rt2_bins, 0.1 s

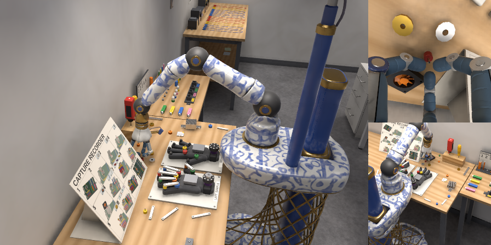R 590 44 32, 0 12 -99, 1 99 12, 13, tips 0 -15 132, 12 7 132, -13 7 132. Base. Camera 192 1242 1013, 14 -83 -54, -98 -18 3

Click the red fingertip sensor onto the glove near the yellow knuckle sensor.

0 128 128 125 128 128 128 241 128 130 128 126 127 128 130 127 128 128 128 128
